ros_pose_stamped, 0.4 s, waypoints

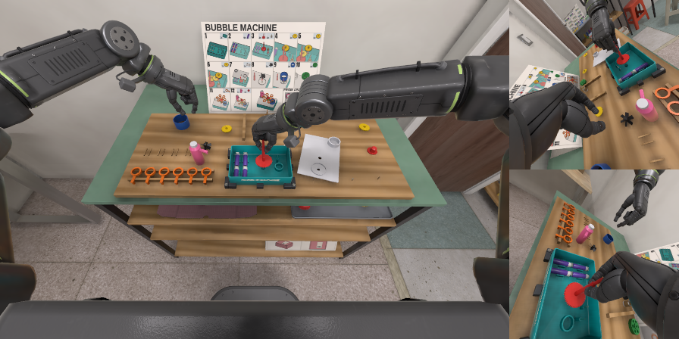R 487 -24 117, 0 0 -100, 50 86 0, 0, tips 12 32 105, 13 48 106, 5 38 53, -8 35 47, -18 35 43. L 588 190 160, 0 0 -100, -22 98 0, 7, tips 12 -25 105, 13 -53 105, 5 -37 62, -8 -34 56, -18 -33 50. Base. Head 0 54. Camera 127 1 523, 58 0 -82, 0 -100 0
right_pose: {position: {x: 0.4873, y: -0.0239, z: 0.1169}, orientation: {x: 0.261, y: 0.965, z: -0.002, w: 0.000}}
right_gripper: {position: 0.0000}
right_thumb: {thumb_x: 0.0124, thumb_y: 0.0315, thumb_z: 0.1046}
right_index: {index_x: 0.0134, index_y: 0.0479, index_z: 0.1057}
right_middle: {middle_x: 0.0052, middle_y: 0.0379, middle_z: 0.0531}
right_ring: {ring_x: -0.0080, ring_y: 0.0352, ring_z: 0.0470}
right_little: {little_x: -0.0183, little_y: 0.0353, little_z: 0.0428}
left_pose: {position: {x: 0.5875, y: 0.1896, z: 0.1602}, orientation: {x: -0.109, y: 0.994, z: -0.002, w: 0.001}}
left_gripper: {position: 0.0075}
left_thumb: {thumb_x: 0.0124, thumb_y: -0.0248, thumb_z: 0.1047}
left_index: {index_x: 0.0127, index_y: -0.0532, index_z: 0.1054}
left_middle: {middle_x: 0.0053, middle_y: -0.0365, middle_z: 0.0622}
left_ring: {ring_x: -0.0080, ring_y: -0.0337, ring_z: 0.0559}
left_little: {little_x: -0.0181, little_y: -0.0329, little_z: 0.0503}
base: {forward: 0.0000, left: 0.0000, turn_left: 0.000}
head: {pan: 0.002, tilt: 0.951}

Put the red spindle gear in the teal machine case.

right_pose: {position: {x: 0.4873, y: -0.0236, z: 0.1081}, orientation: {x: 0.261, y: 0.965, z: -0.002, w: 0.000}}
right_gripper: {position: 0.0003}
right_thumb: {thumb_x: 0.0135, thumb_y: 0.0411, thumb_z: 0.1016}
right_index: {index_x: 0.0150, index_y: 0.0382, index_z: 0.1024}
right_middle: {middle_x: 0.0052, middle_y: 0.0379, middle_z: 0.0530}
right_ring: {ring_x: -0.0081, ring_y: 0.0353, ring_z: 0.0468}
right_little: {little_x: -0.0178, little_y: 0.0345, little_z: 0.0434}
left_pose: {position: {x: 0.5877, y: 0.1897, z: 0.1601}, orientation: {x: -0.109, y: 0.994, z: -0.002, w: 0.001}}
left_gripper: {position: 0.0065}
left_thumb: {thumb_x: 0.0122, thumb_y: -0.0248, thumb_z: 0.1046}
left_index: {index_x: 0.0128, index_y: -0.0532, index_z: 0.1049}
left_middle: {middle_x: 0.0053, middle_y: -0.0366, middle_z: 0.0624}
left_ring: {ring_x: -0.0080, ring_y: -0.0337, ring_z: 0.0554}
left_little: {little_x: -0.0172, little_y: -0.0331, little_z: 0.0504}
base: {forward: 0.0004, left: 0.0000, turn_left: 0.001}
